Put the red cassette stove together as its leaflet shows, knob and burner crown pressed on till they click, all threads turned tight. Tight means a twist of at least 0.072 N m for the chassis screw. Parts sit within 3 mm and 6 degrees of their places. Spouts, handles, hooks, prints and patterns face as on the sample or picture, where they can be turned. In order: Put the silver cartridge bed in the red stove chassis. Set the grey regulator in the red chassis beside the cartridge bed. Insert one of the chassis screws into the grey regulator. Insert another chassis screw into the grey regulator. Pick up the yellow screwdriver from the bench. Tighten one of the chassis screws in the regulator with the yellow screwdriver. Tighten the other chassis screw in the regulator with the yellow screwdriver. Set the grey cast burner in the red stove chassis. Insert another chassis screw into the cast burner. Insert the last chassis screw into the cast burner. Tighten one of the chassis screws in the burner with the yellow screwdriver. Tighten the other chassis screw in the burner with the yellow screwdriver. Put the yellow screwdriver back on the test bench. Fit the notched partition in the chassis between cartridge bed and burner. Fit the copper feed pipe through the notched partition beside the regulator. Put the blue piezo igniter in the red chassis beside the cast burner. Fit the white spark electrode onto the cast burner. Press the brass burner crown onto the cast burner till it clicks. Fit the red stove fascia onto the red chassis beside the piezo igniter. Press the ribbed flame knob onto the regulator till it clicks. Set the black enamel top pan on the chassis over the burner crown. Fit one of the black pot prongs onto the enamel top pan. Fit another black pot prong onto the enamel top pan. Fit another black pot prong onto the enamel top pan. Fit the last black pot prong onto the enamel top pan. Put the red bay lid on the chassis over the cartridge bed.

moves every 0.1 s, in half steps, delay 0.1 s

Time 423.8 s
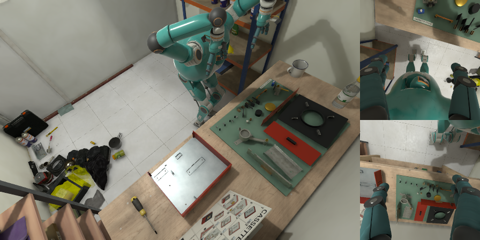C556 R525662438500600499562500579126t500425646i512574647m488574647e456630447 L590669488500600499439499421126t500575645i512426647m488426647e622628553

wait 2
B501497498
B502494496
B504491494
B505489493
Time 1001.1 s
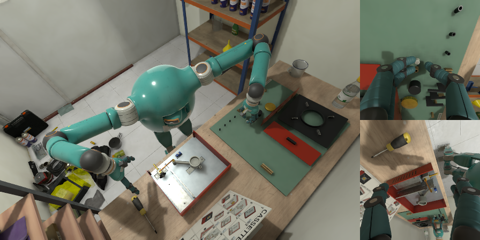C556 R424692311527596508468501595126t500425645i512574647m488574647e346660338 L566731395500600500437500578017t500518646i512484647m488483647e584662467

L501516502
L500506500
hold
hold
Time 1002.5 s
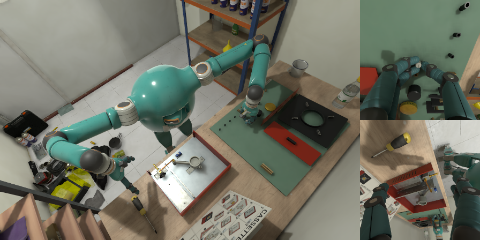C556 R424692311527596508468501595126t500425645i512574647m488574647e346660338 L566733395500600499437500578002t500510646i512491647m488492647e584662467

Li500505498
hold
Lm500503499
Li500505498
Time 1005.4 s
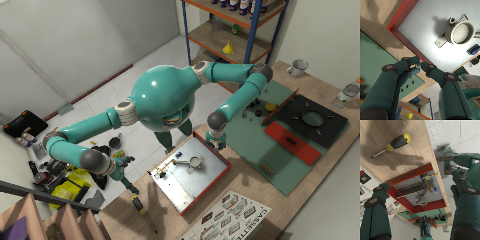C556 R424692311527596508468501595126t500425645i512574647m488574647e346660338 L514709344500600501400500510000t500509645i512491647m488493646e568650399

L430504432498470501500
L435510437498472501500
L445516446498476501500
L463516464499484498500
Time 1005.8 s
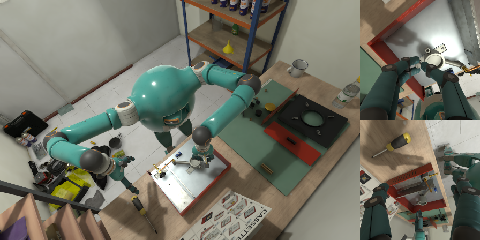C556 R424692311527596508468501595126t500425645i512574647m488574647e346660338 L498712329500600500401500486000t500509645i512491646m488493646e550651382

L481512479499490498500
L493506492498496501500
L497502499
hold
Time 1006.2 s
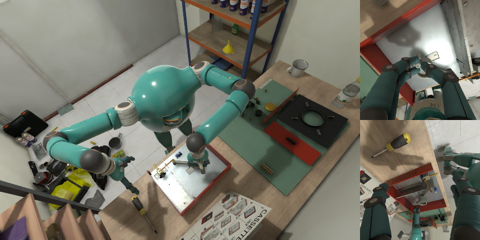C556 R424692311527596508468501595126t500425645i512574647m488574647e346660338 L495713326500600500402500481000t500509645i512491646m488493646e547651379

L500500500
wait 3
L502506499
L502510499
L503510501499500498500
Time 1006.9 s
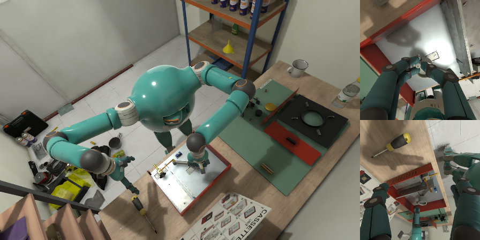C556 R424692311527596508468501595126t500425645i512574647m488574647e346660338 L495714326500600500402500482000t500509645i512491646m488493646e547652379

L503510501
hold
L500502500
hold
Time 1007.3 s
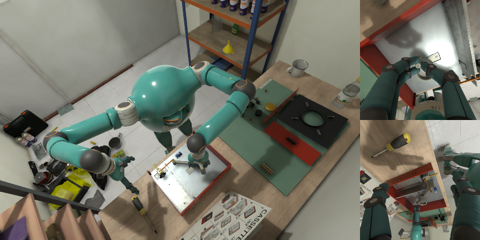C556 R424692311527596508468501595126t500425645i512574647m488574647e346660338 L495716326501600499402501482000t500509645i512491646m488493646e547652379

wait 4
L498502501499500498500
L498506501
L498508501
L500510500
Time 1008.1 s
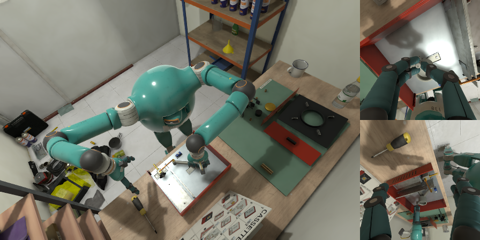C556 R424692311527596508468501595126t500425645i512574647m488574647e346660338 L495716326502600499402501482000t500509645i512491646m488493646e547652379

L500510500
L500508500
L500504500
hold
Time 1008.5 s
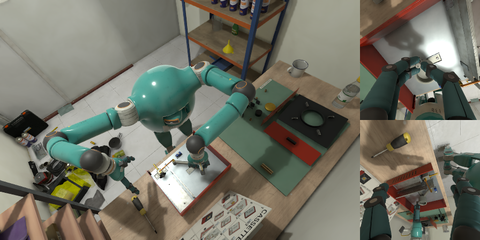C556 R424692311527596508468501595126t500425645i512574647m488574647e346660338 L495718326502600499402501482000t500509645i512491646m488493646e547653379

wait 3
Lt500496498m500502499
Lt500501499i500500499m500498500
Lt500505500i500495500m500493501
Lt500507501i500494501m500492501
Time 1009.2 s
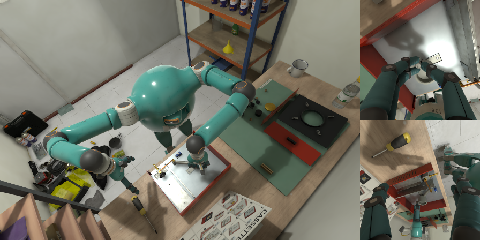C556 R424692311527596508468501595126t500425645i512574647m488574647e346660338 L495718326502600499402501482003t500511645i512490646m488491646e547653379

Lt500506501i500494501m500492501
Li500497500m500496500
Lt500501500m500499500
hold
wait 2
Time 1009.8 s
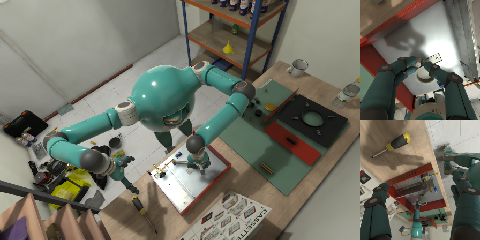C556 R424692311527596508468501595126t500425645i512574647m488574647e346660338 L495718326502600499402501482014t500516646i512485647m488485647e547653379

L500498500
L500490500
L500482500e496482506
L500476500e496482506
L500478500
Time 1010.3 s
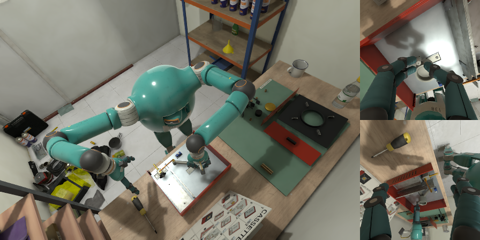C556 R424692311527596508468501595126t500425645i512574647m488574647e346660338 L495715326502600499402501482014t500516646i512485647m488485647e546651380

L500490500
hold
hold
L506492504t500504500i500496500m500496500
L514486512500498500500t500513500i500488500m500487500
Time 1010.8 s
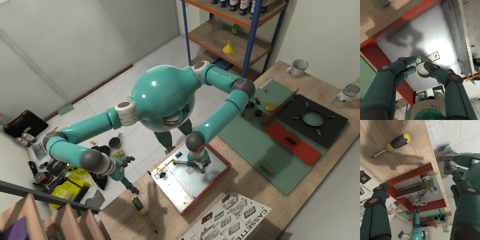C556 R424692311527596508468501595126t500425645i512574647m488574647e346660338 L495713326502600499402501482014t500516646i512485647m488485647e547650380

L535482529500496500500t500520500i500480500m500480500
L555482545500492500500t500525500i500475500m500475500
L570486559500490500500i500480500m500481500
L579492567500490500500i500488500
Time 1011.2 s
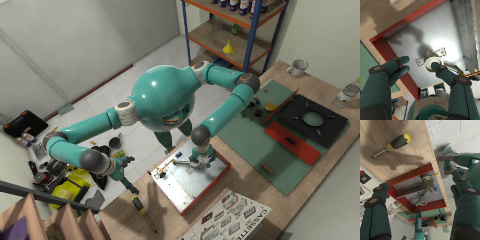C556 R424692311527596508468501595126t500425645i512574647m488574647e346660338 L504709333502600499403501477059t500539646i512463647m488463647e558648389

L584496570501490502500e570494578
L584498570503490501500t500502500e565496584
L584500570502490499500e560502588
L583502568502488499500e554508590
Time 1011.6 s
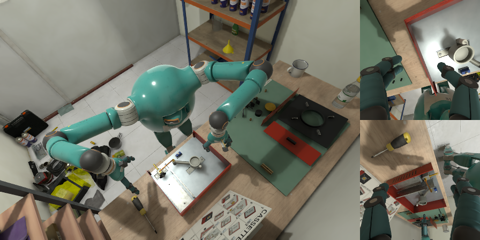C556 R424692311527596508468501595126t500425645i512574647m488574647e346659339 L522708349501600499405501470073t500546646i512455647m488456647e573647408

L583504568502488499500e547510592
L583504568502490499500e541514594
L583508568502490499500e536518598
L582510570500490500500e526518601
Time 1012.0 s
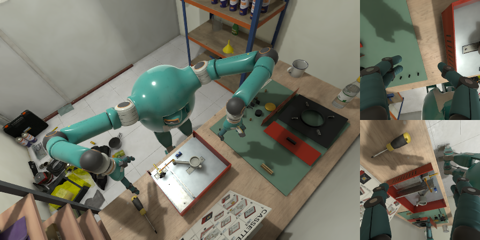C556 R424692311527596508468501595126t500425645i512574647m488574647e346660339 L541709364501600499407501462073t500546646i512455647m488456647e582650430

L582512570501490502500e518520601
L583512568503488501500
L583514568502488499500
L583516568500490500500
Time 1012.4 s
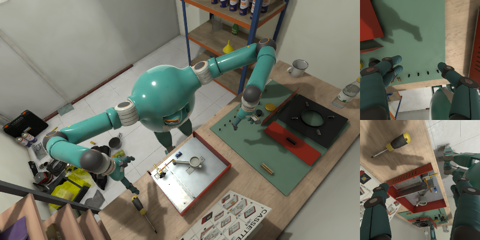C556 R424692311527596508468501595126t500425645i512574647m488574647e346660338 L559712379500600500411500454073t500546646i512455647m488456647e585655452

L583520568500490500500
L584520570502490499500
L582522570502488499500
L581524568500488500500
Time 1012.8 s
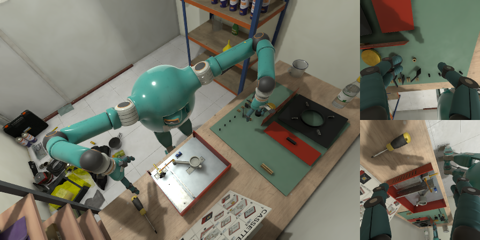C556 R424692311527596508468501595126t500425645i512574647m488574647e346660338 L578716394500600500415500447073t500546646i512455647m488456647e582660471

L583526568500490500500
L582528566499490498500
L577528561499490498500
L569526556502490499500e485508532
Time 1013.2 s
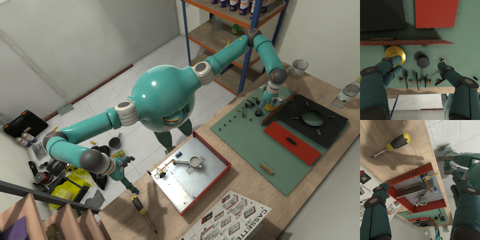C556 R424692311527596508468501595126t500425645i512574647m488574647e346660338 L596722409500600499420499440073t500546646i512455647m488456647e577662483

L549520541502494499500e492510520
L529514524
L513508513500498500500
L503502503
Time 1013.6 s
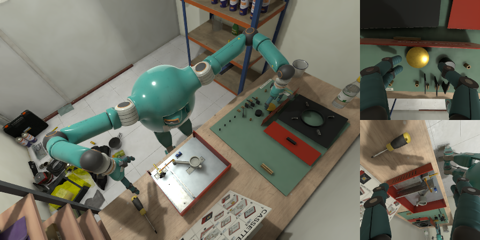C556 R424692311527596508468501595126t500425645i512574647m488574647e346660338 L605726417500600500422500437073t500546646i512455647m488456647e576664486

hold
hold
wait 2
L499512498499500498500
L499524498
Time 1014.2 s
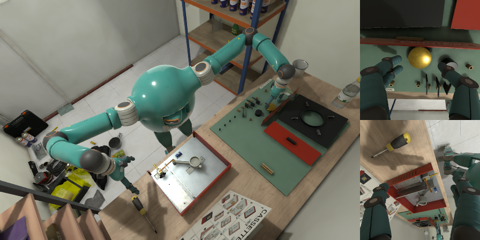C556 R424692311527596508468501595126t500425645i512574647m488574647e346660338 L605727417500600500422500437073t500546646i512455647m488456647e576664486

L500534500
L502536499
L500528500
L500516500
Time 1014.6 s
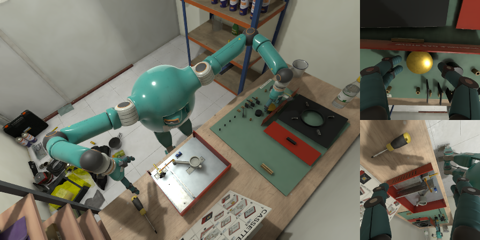C556 R424692311527596508468501595126t500425645i512574647m488574647e346660338 L605734417500600500422500437073t500546646i512455647m488456647e576664485

L500506500
hold
hold
Lt500495500i500505500m500505500
hold
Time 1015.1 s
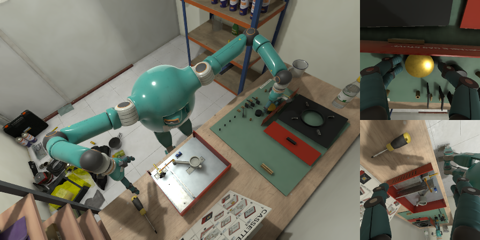C556 R424692311527596508468501595126t500425645i512574647m488574647e346660338 L605735417500600500422500437073t500546646i512455647m488456647e576663485

hold
Lt500495500i500505500m500505500
Lt500495500i500505500m500505500
Lt500495500i500505500m500505500
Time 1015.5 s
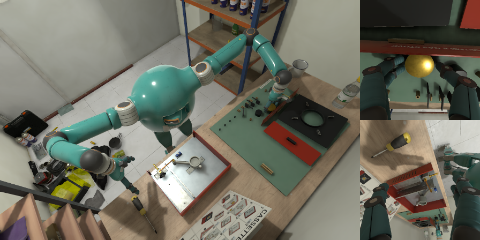C556 R424692311527596508468501595126t500425645i512574647m488574647e346660338 L605735417500600500422500437061t500540646i512461647m488462647e576663485

Lt500495500i500505500m500505500
Lt500499500i500505500m500501500
Li500505500
Lt500484496i500511497m500512497
Lt500467489i500523494m500525493
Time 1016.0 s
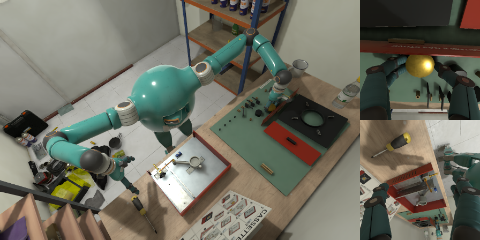C556 R424692311527596508468501595126t500425645i512574647m488574647e346660338 L605735417500600500422500437054t500537646i512466647m488465647e576663485

Lt500456481i500532489m500534489
hold
Li500533489m500534489
L500500500
Li500534489
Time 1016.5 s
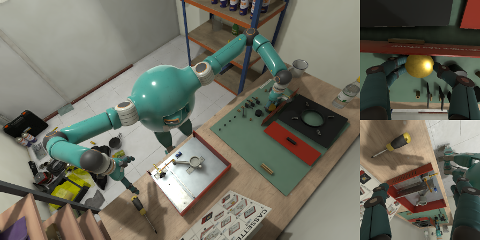C556 R424692311527596508468501595126t500425645i512574647m488574647e346660338 L605735417500600500422500437051t500534645i512467646m488466646e576663485

hold
L500498500
L500496500
L500490500
L500484500
L500468500
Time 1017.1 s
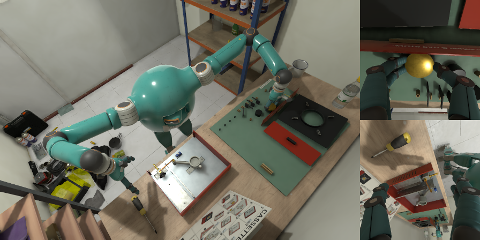C556 R424692311527596508468501595126t500425645i512574647m488574647e346660338 L605733417500600500422500437051t500534645i512467646m488466646e576663485

L500446500
L500432500
L500428500
L497442497
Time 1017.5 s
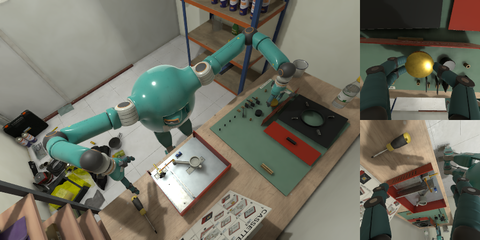C556 R424692311527596508468501595126t500425645i512574647m488574647e346660338 L605720417501600499422500437051t500534645i512467646m488466646e575663486

L491468490
L475486481
L453490467
L436490453
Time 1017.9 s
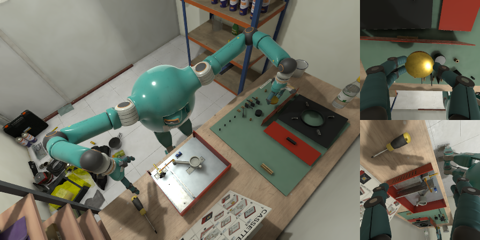C556 R424692311527596508468501595126t500425645i512574647m488574647e346660338 L600715413501600500422500437051t500534645i512467646m488466646e576662484

L425492444
L420496442
L418498441
L418496441
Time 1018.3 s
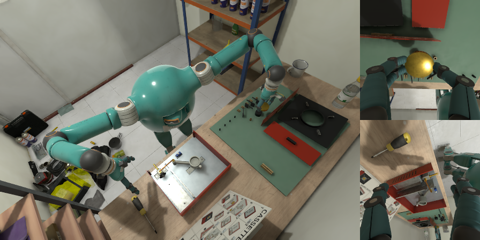C556 R424692311527596508468501595126t500425645i512574647m488574647e346660338 L582714400501600500422500437051t500534645i512467646m488466646e581661475

L418496441500498500500e519484435
L418496441
L418494441
L418496441
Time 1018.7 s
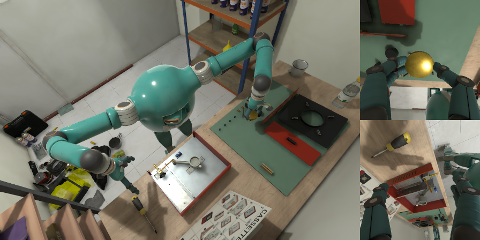C556 R424692311527596508468501595126t500425645i512574647m488574647e346659338 L566713389501600500423501436051t500534645i512467646m488466646e584658464

L418496441e503478411
L418496441e495474407
L418494441499498503500e491480406
L418496441e481478403
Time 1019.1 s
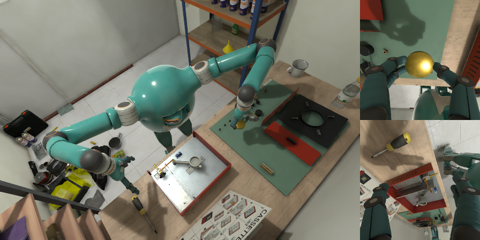C556 R424692311527596508468501595126t500425645i512574647m488574647e346660338 L548712376501600500423501436051t500534645i512467646m488466646e585653444

L419496440
L419494440500500500500
L417496439
L417496439
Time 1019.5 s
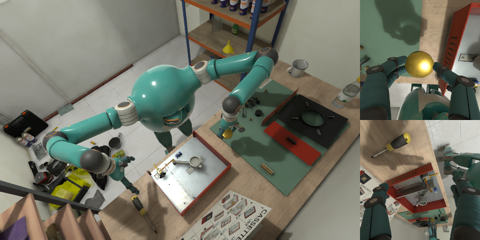C556 R424692311527596508468501595126t500425645i512574647m488574647e346660338 L528711361500600500424500436051t500534645i512467646m488466646e577648416

L418494441e449486414
L418496442e442486420
L418496441498498501500e440490425
L419496440e434496427
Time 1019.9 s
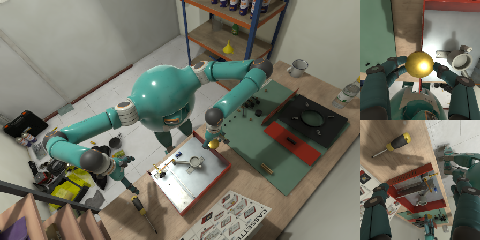C556 R424692311527596508468501595126t500425645i512574647m488574647e346660338 L509710348500600500424500435051t500534645i512467646m488466646e564646398

L419494440e430496432
L426504446e434504439
L437510455e442506452
L456518468
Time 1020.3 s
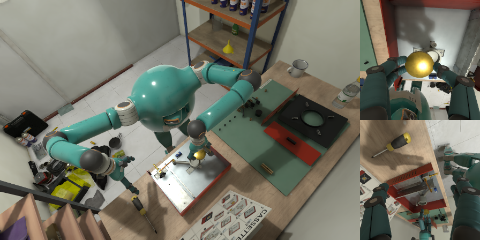C556 R424692311527596508468501595126t500425645i512574647m488574647e346659338 L493710336500600500424500435051t500534645i512467646m488466646e550646384

L478520484
L492514494
L497506499
hold
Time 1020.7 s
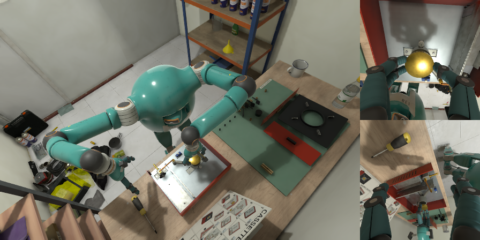C556 R424692311527596508468501595126t500425645i512574647m488574647e346660338 L490714334500600500424500435051t500534645i512467646m488466646e547648381

hold
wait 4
L500506500
L499514498499500498500
L499518498
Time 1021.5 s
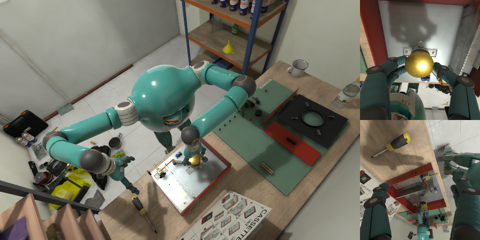C556 R424692311527596508468501595126t500425645i512574647m488574647e346660338 L490714333500600499424500435051t500534645i512467646m488466646e547648381

L500516500
L500512500
L500510500
hold
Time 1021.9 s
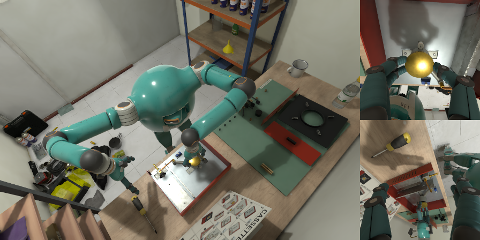C556 R424692311527596508468501595126t500425645i512574647m488574647e346660338 L490717333501600499424500435051t500534645i512467646m488466646e547650380

hold
hold
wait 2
L500504500
L500510500
